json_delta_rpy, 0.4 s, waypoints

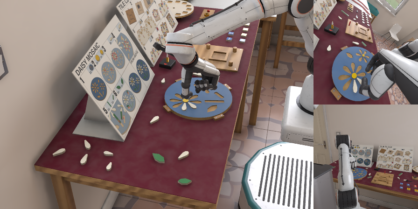R 518 242 50, 5 10 -99, -45 -88 -11, 11, tips 25 43 154, 25 90 156, 8 62 105, -14 57 93, -31 57 83. Base. Camera 241 1462 969, 26 -75 -61, -95 -31 -3

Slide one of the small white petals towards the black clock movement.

{"arm": {"position": {"x": 3.3, "y": -20.8, "z": 17.5}, "rotation": {"roll": 4.2, "pitch": -2.1, "yaw": 15.9}, "thumb": {"thumb_x": 0.0, "thumb_y": -0.3, "thumb_z": -0.1}, "index": {"index_x": -0.1, "index_y": 0.0, "index_z": -0.1}, "middle": {"middle_x": -0.2, "middle_y": 0.1, "middle_z": 0.2}, "ring": {"ring_x": 0.0, "ring_y": 0.0, "ring_z": 0.7}, "little": {"little_x": 1.0, "little_y": -1.0, "little_z": 0.9}}}
